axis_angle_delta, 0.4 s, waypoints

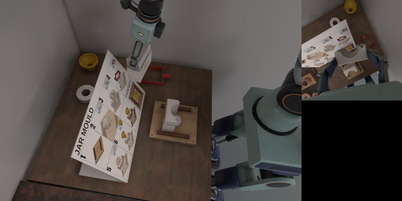R 507 -134 314, 14 -9 -99, -24 -97 5, 103. Base. Camera 422 391 893, 3 -51 -86, -99 -14 4

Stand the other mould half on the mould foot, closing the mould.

position: 0.0 0.0 0.2; gripper: 9.4
base: -3.3 2.2 0.0
